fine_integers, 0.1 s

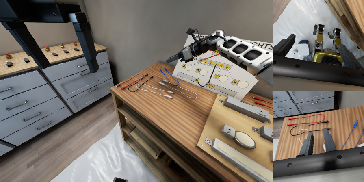R 669 -103 186, 38 72 -58, 88 -47 0, 26. L 285 187 314, 0 0 -100, 0 -100 0, 110. Base. Head 8 41. Camera 123 12 399, 75 11 -66, 15 -99 0
66892,-10262,18563,-20961,-12543,-10726,2554,28520,18729,31383,31409,28,25,11000,0,0,0,1482,7171

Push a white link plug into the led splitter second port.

66804,-10347,18262,-20956,-12549,-10726,2554,28518,18748,31381,31408,29,23,11000,0,-1,3,1482,7171
